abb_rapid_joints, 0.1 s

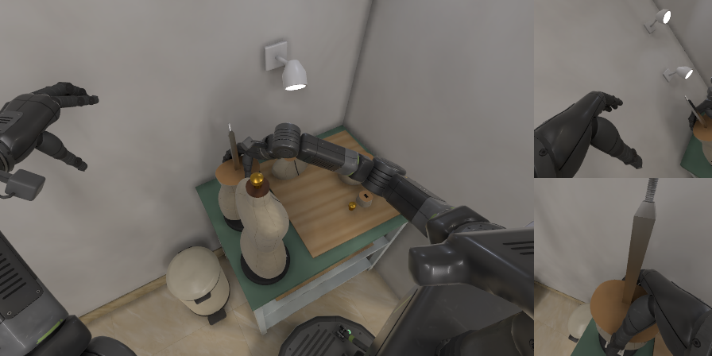R joints 61 32 -43 94 44 -74 67, 617 -126 974, 12 51 -85, 97 -25 -1, 96, tips 8 -23 117, 25 104 123, 3 102 125, -15 100 122, -30 115 95. L joints 100 22 -30 51 87 -77 -29, 644 144 1316, 33 -47 -82, -47 67 -57, 96, tips 15 12 123, 21 -106 124, 4 -106 125, -13 -107 122, -28 -104 102. Torso joints 269. Base. Camera 164 170 1640, 44 -41 -80, -72 -70 -3
T_ROB_R: MoveAbsJ [60.9,32.0,-42.6,93.6,44.5,-73.6,66.7], vmax, fine, tool0;
T_ROB_R: g_MoveTo 96.0;
T_ROB_R: Set_thumb [8.4,-23.0,117.4];
T_ROB_R: Set_index [25.0,103.6,123.4];
T_ROB_R: Set_middle [2.6,102.2,124.7];
T_ROB_R: Set_ring [-15.3,100.0,121.6];
T_ROB_R: Set_little [-29.5,114.8,94.5];
T_ROB_L: MoveAbsJ [100.1,22.2,-29.9,50.6,87.0,-77.5,-28.6], vmax, fine, tool0;
T_ROB_L: g_MoveTo 96.0;
T_ROB_L: Set_thumb [15.0,12.0,123.1];
T_ROB_L: Set_index [21.1,-105.7,124.2];
T_ROB_L: Set_middle [4.0,-106.2,125.3];
T_ROB_L: Set_ring [-12.6,-106.9,121.5];
T_ROB_L: Set_little [-28.1,-104.4,102.2];
Set_torso [268.8];
Set_base [0.0,0.0,0.0];

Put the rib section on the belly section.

T_ROB_R: MoveAbsJ [60.7,32.0,-42.7,93.7,44.3,-73.4,66.8], vmax, fine, tool0;
T_ROB_R: Set_thumb [8.9,-27.0,114.0];
T_ROB_R: Set_index [24.0,112.1,120.8];
T_ROB_R: Set_middle [3.1,111.8,121.7];
T_ROB_R: Set_ring [-14.3,106.5,120.6];
T_ROB_R: Set_little [-29.9,119.9,89.4];
T_ROB_L: Set_index [21.1,-105.6,124.2];
